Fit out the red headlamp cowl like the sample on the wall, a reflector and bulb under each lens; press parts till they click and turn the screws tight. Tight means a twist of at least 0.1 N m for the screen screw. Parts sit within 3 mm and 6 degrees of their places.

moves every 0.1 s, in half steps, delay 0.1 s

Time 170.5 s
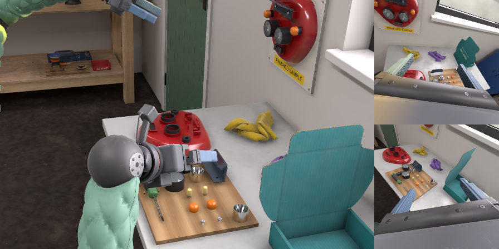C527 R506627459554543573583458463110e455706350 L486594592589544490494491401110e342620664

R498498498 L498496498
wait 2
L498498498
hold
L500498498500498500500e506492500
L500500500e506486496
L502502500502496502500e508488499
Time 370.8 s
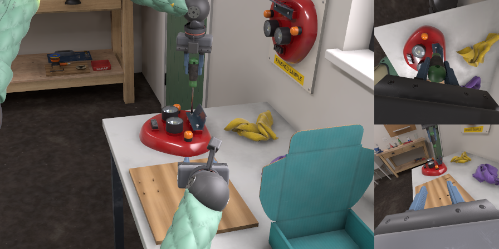C527 R515659509497526596600501503050e464686349 L513654635501600503599499487032e389571645

L498502498500538500500
L498502498500578500500
L498502498498594500500
L498504498498594500500
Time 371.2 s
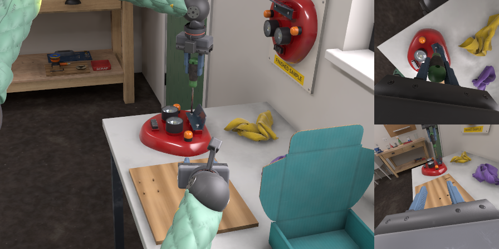C527 R515659509497526596600501503050e464686349 L514654635502600503588500453032e388576648

L498504496498594500500
L498504496498596500500
L496504496498594500500
L496504498498590500500
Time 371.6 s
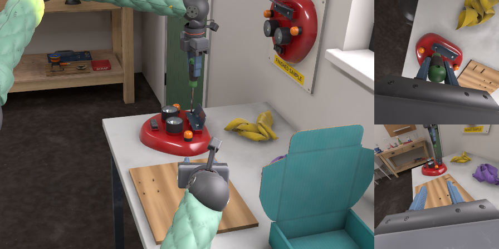C527 R515659509497526596600501503050e464686349 L514654635502600501538500407032e387587654

L496504498498572502500
L498504498498546502500
L498504496500534500500
L496504498500532500500
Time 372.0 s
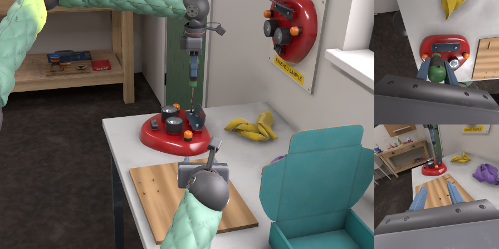C527 R515659509497526596600501503050e464686349 L514654635502600500492500400032e387595658

L496504498500532500500
L496504498498532502500
L496504498500534502500
L496504498500536502500
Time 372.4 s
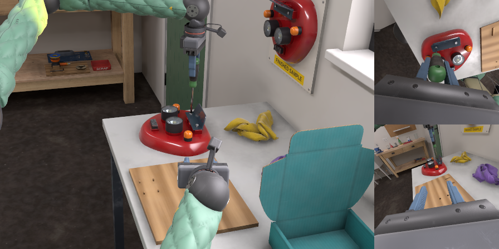C527 R515659509497526596600501503050e464686349 L514654635501600499470499405032e388599659

L496504498500528502500
L496504498500518500500
L494504498500514500500
L494504498502512502500
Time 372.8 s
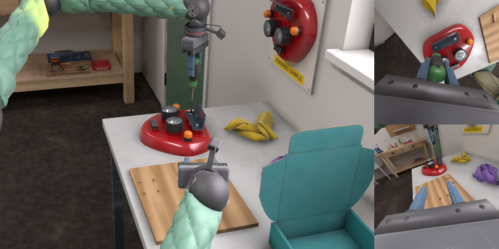C527 R515659509497526596600501503050e464686349 L514654635501600499453499412032e388601660

L496504498502512502500
L496504500502516502500
L496504500500524502500
L494506500502532502500
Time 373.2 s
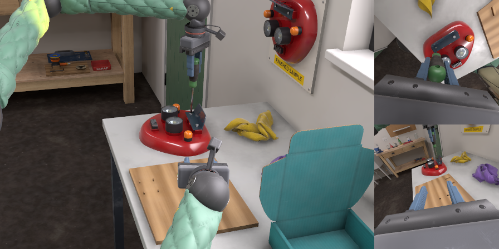C527 R515659509497526596600501503050e464686349 L514654635501600498443499418032e389602660

L494506500502538502500
L494506500502538502500
L496506500502538502500
L496506500502538500500
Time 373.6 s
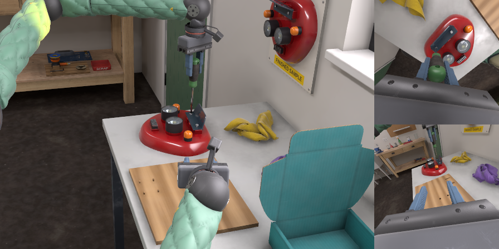C527 R515659509497526596600501503050e464686349 L514654635500600498424499435032e389605661

L496504500502538500500
L496504500504538500500
L496504500504528500500
L496496498500498500500
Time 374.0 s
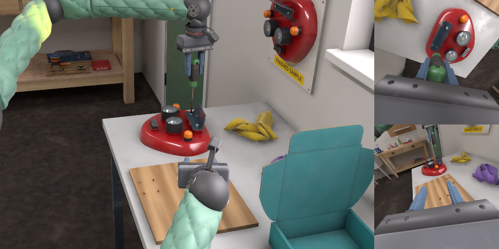C527 R515659509497526596600501503050e464686349 L514654635499600498409499458032e390608662

hold
hold
hold
hold
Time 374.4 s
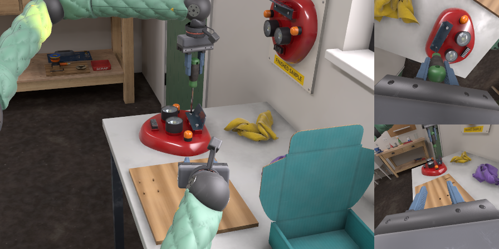C527 R515659509497526596600501503050e464686349 L514654635499600498411498454032e390608662

L496498498
L496500498500502500500
L496500498500514500500
L496500498500524500500
L496500498500518500500
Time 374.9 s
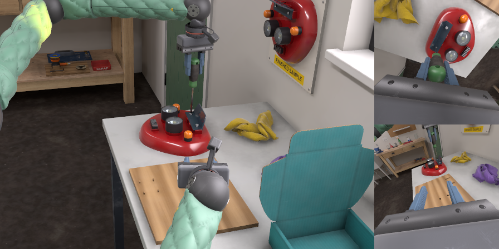C527 R515659509497526596600501503050e464686349 L514654634499600498409499458032e390608662

hold
hold
L498490500500494500500
L498480500500480500500
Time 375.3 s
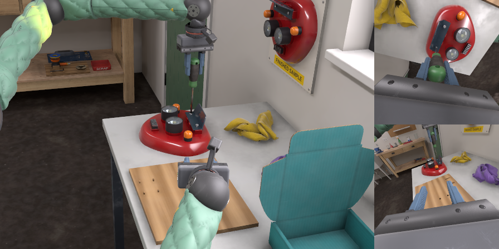C527 R515659509497526596600501503050e464686349 L513654634499600498406499465032e390609662

L496474498500448498500
L492474497500418496500
L493478492500404496500
L499480484500400498500
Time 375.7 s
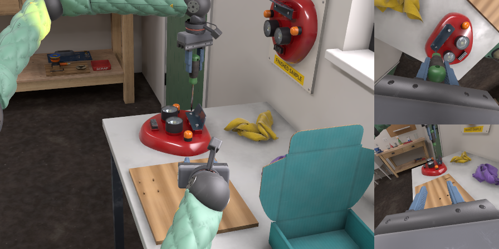C527 R515659509497526596600501503050e464686349 L514651635500600498419499441032e388604661

L502486472500396500500
L505488465500396500500
L505490460500400500500
L505490458500400500500
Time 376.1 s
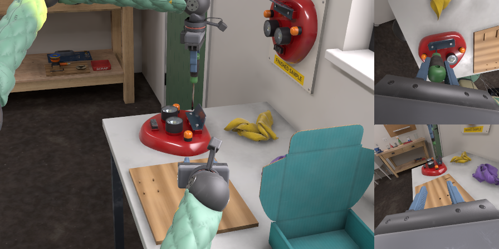C527 R515659509497526596600501503050e464686349 L514648630503600499490500400032e388591656

L504492454500398500500
L504494454500398498500
L505498458500398498500
L503500464500398500500e536436447
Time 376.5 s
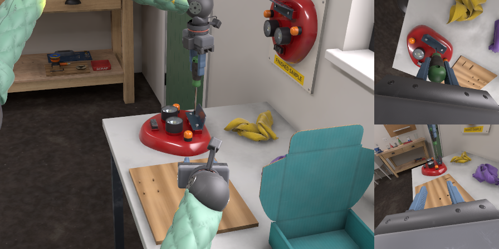C527 R515659509497526596600501503050e464686349 L516647620502600501561500420032e391574647

L502502470500400500500
L500504478500398500500
L499508488500398500500
L498510494500404500500
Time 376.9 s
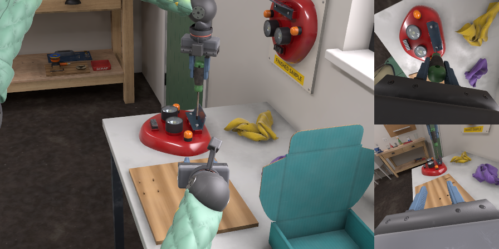C527 R515659509497526596600501503050e464686349 L517649614501600503599500483032e395560635

L496506498500440500500
hold
hold
hold
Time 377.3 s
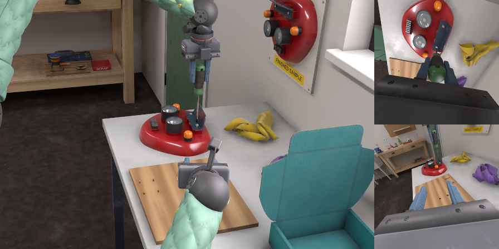C527 R515659509497526596600501503050e464686349 L517651613499600503596500529032e398552627

L498498498e519516511
L500502496e517524517
L498508498e521522514
L498512498502506500500e521518510
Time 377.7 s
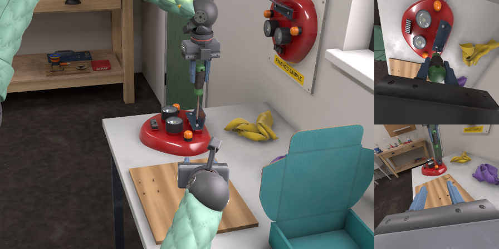C527 R515659509497526596600501503050e464686349 L517651613499600503596500528032e398554629

L498508498500546498500e514536529
L498506498500588500500e508562552
L498506500498610500500
L498506500498614500500
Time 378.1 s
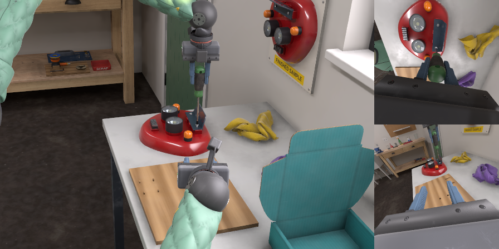C527 R515659509497526596600501503050e464686349 L517652613501600504600500496032e397561635

L498506498498614500500
L498506496498616500500
L498506496498618500500
L498506496498614500500
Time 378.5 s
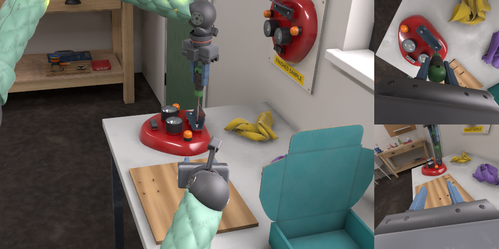C527 R515659509497526596600501503050e464686349 L518652613502600502564500423032e396576646

L498504496498612500500
L496504496498614500500
L496504496498612500500
L496504496498616500500
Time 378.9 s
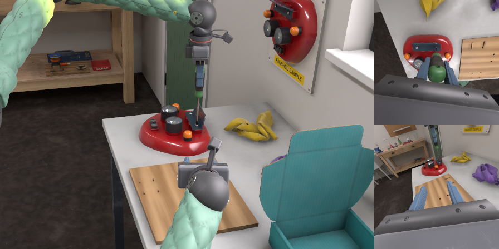C527 R515659509497526596600501503050e464686349 L518653613502600500486500401032e396589653

L496504498498614500500
L496504498498614500500
L496504498498612500500
L496504498500614500500
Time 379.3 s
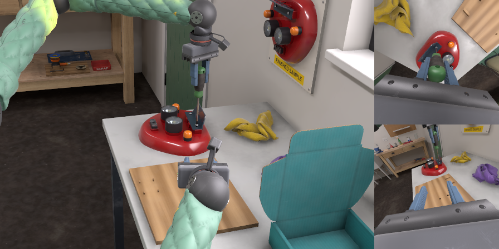C527 R515659509497526596600501503050e464686349 L518653613501600498417500444032e397599657

L496504498500614500500e522530504
L496504498500610500500
L498504500500584500500
L498504500500556500500
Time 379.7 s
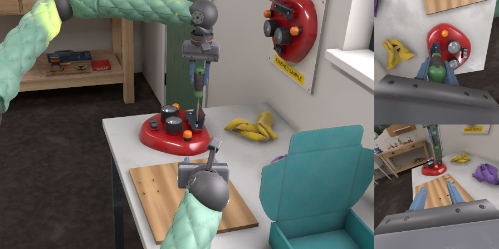C527 R515659509497526596600501503050e464686349 L517653613499600498403499523032e399605659

L498496498500498500500
hold
hold
hold
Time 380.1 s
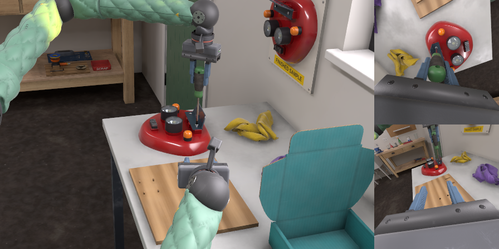C527 R515659509497526596600501503050e464686349 L517653613498600498406499535032e400605659

L496496498
hold
L496498498500510498500
L494500500498526498500
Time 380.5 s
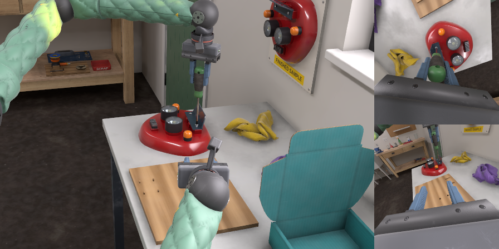C527 R515659509497526596600501503050e464686349 L517653613498600498407499536032e400605659

L496500500498536498500
L496500500498538500500
L498500500500538500500
L496500498500538500500
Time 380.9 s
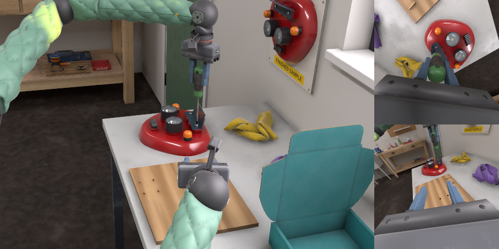C527 R515659509497526596600501503050e464686349 L517653613498600498419500558032e400607660

L496500498500538500500
L496500498500538500500
L498500500500538500500
L498500500500538500500
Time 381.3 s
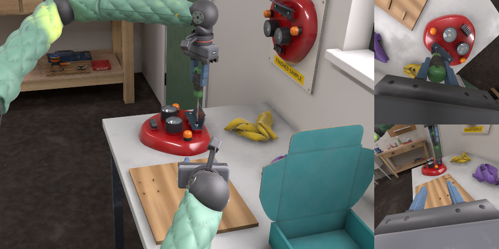C527 R515659509497526596600501503050e464686349 L517653613498600498438500578032e400608660

L498500498500538500500
L496500498500538500500
L496500498500538498500e512508499
L496500498500538500500
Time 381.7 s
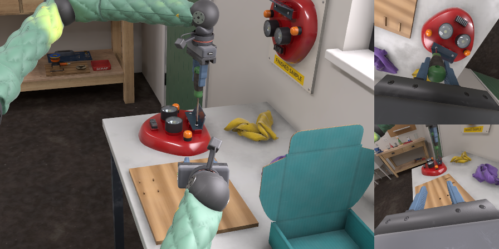C527 R515659509497526596600501503050e464686349 L517653613497600499462500592032e401608660

L498500500500528500500
hold
hold
L496492498500484500500
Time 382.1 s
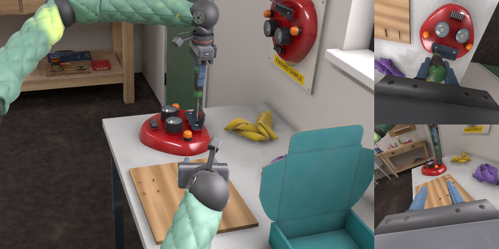C527 R515659509497526596600501503050e464686349 L517653613497600499477500597032e401610660

L498484498500464500500
L498484498500436498500
L496490496500412498500
L496494498500400500500
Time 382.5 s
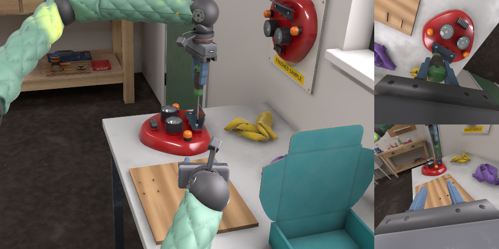C527 R515659509497526596600501503050e464686349 L517651613498600498444500583032e400608660

L498496498500396500500e506482494
L498496498500396500500
L498498498500396500500
L498494498500396500500
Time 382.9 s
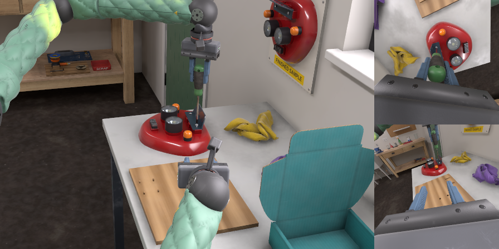C527 R515659509497526596600501503050e464686349 L517651613499600497402500521032e399606659

L498494498500396498500
L496494500500396498500
L496496500500394500500
L496496498500396500500e507462483
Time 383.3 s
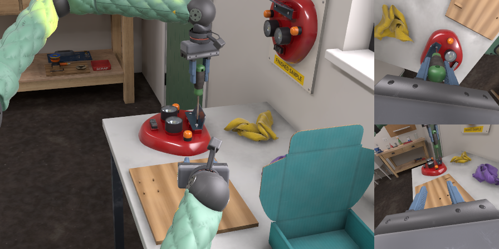C527 R515659509497526596600501503050e464686349 L517651613502600497415500447032e397601658

L498496498500396500500
L498496500500398500500
L498494500500394500500
L496494498500394500500
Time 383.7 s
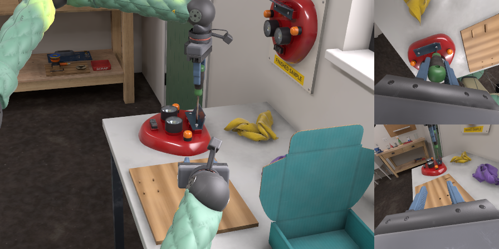C527 R515659509497526596600501503050e464686349 L517651614503600499476500403032e395593655

L496494498500396500500
L496496500502398500500e514448469
L496496500500398500500
L496496498500394500500
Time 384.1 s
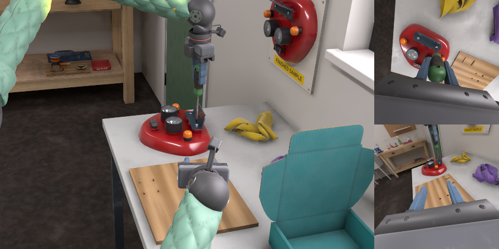C527 R515659509497526596600501503050e464686349 L517651614502600502551500414032e395581650

L496494498500394500500
L496494498502394500500
L496494498500398500500
L496496498500396500500
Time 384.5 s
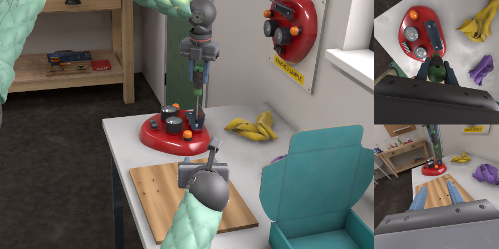C527 R515659509497526596600501503050e464686349 L517651614500600503597500474032e395568641

L496496498500402500500
L496494498500438500500
L498494498500478500500
L498496500
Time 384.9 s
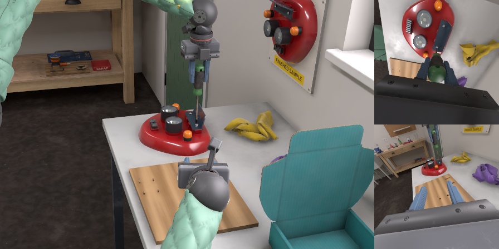C527 R515659509497526596600501503050e464686349 L517651613499600502595500530032e397556631

hold
hold
L498496500
L500498502
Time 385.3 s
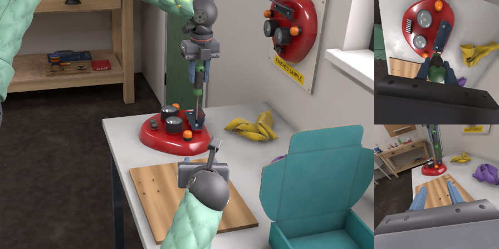C527 R515659509497526596600501503050e464686349 L517651614499600502595501530032e397556631

L500506502
L498512500502506500500
L498510498502546500500
L498504498500584500500
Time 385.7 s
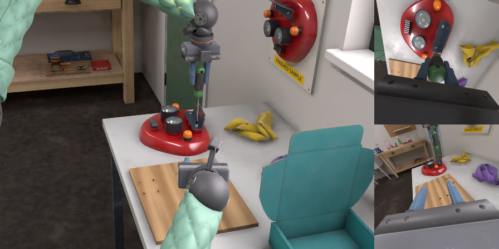C527 R515659509497526596600501503050e464686349 L517653614499600503597500524032e398557632

L498504500498578500500
L498504500498556500500
L498504498500542500500e512538525
L496504498500538500500
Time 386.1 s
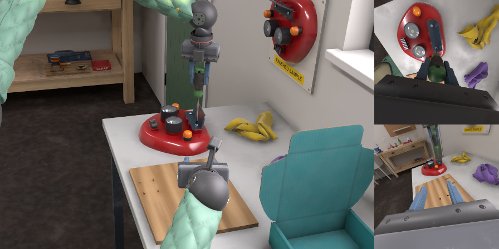C527 R515659509497526596600501503050e464686349 L517653614500600503597501475032e397565639

L496504498500538500500
L496504498500544500500
L498504498500570500500
L498504498500598500500
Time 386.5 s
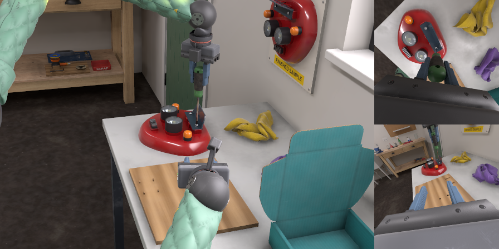C527 R515659509497526596600501503050e464686349 L517653614502600503584500445032e396571643

L498504498500610500500
L496504498500612500500
L496504498498612500500
L496504498500608500500
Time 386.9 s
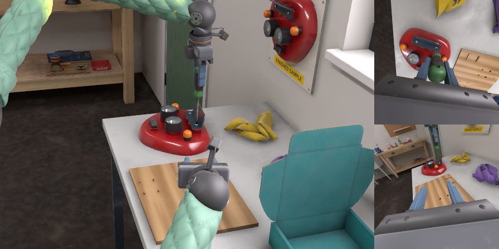C527 R515659509497526596600501503050e464686349 L518653614503600501519500402032e395584651

L498504498500584500500
L498504498500558500500
L498504498500542500500
L496504498500538498500
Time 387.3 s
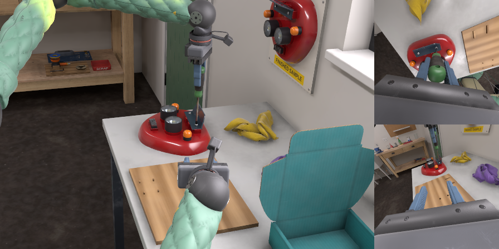C527 R515659509497526596600501503050e464686349 L518653614502600499465500406032e396593655

L496504498500540498500
L496504498500544500500
L498504498500568500500
L498504498502598500500
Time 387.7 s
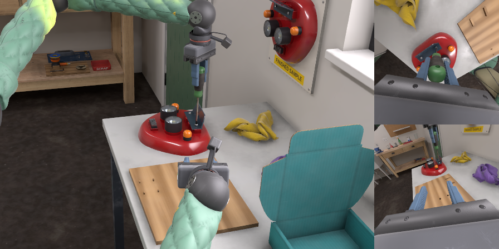C527 R515659509497526596600501503050e464686349 L517653614502600498437500422032e396596657

L496504498500610498500
L496504500500610498500e519538509
L498504500500584498500
L498504500500556498500
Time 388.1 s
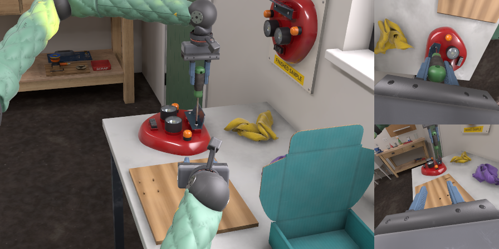C527 R515659509497526596600501503050e464686349 L517653614499600497401499488032e398603659

L498504498502542498500
L498504498502540498500
L498496498500498500500
hold
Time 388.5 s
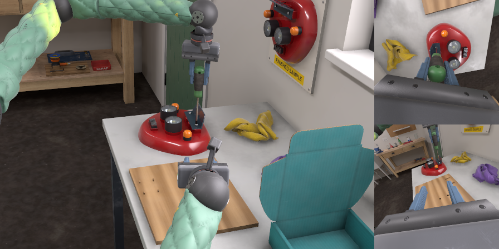C527 R515659509497526596600501503050e464686349 L517653614498600497401499516032e399605659

hold
hold
hold
L496490498500486498500
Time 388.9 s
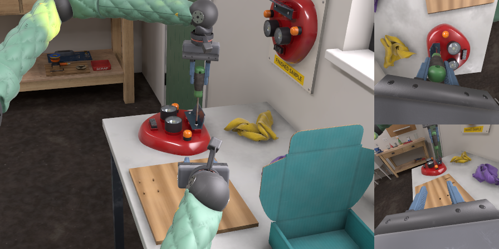C527 R515659509497526596600501503050e464686349 L517653614499600497400499508032e399605659

L498484498500472500500
L498486498500478500500
L496492498
hold
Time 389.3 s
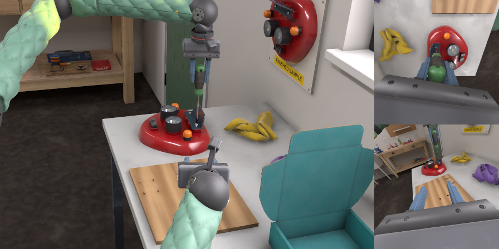C527 R515659509497526596600501503050e464686349 L517651614499600497400499494032e398603659

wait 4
L496496498
hold
L496496498
hold
hold
L496496500500456500500
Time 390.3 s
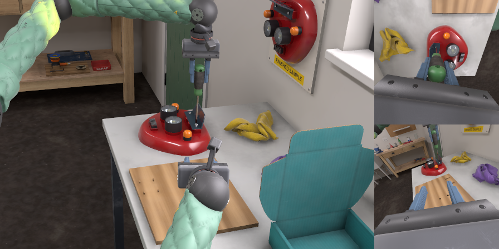C527 R515659509497526596600501503050e464686349 L517651614499600497400499494032e398603659

L496496500500414500500
L498494500502398498500e503472490
L498494500502396498500
L496494500500396500500
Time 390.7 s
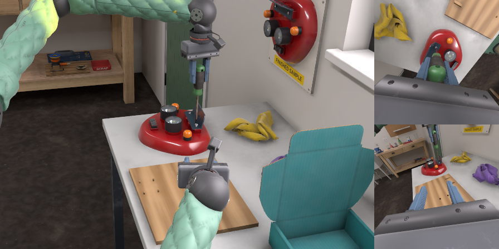C527 R515659509497526596600501503050e464686349 L517651614501600497415499447032e397600658

L496494500500396500500
L496496500500396500500
L496496500502396498500
L496494500502396500500
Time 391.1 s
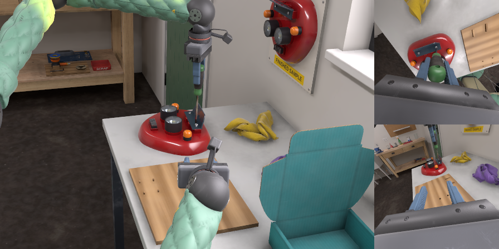C527 R515659509497526596600501503050e464686349 L517651614502600499475499403032e395592655

L494494498500398500500
L496496498500396500500
L496496498500396500500e517446465
L496496498502398500500
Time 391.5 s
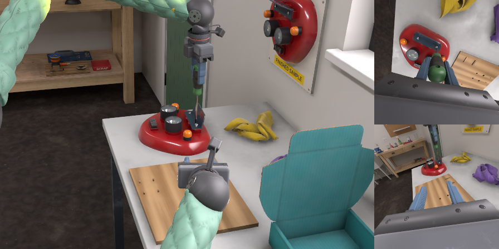C527 R515659509497526596600501503050e464686349 L517651615503600501550500413032e394580649

L496496498502398500500
L496494498500398500500
L496494498500404500500
L496494498500440500500
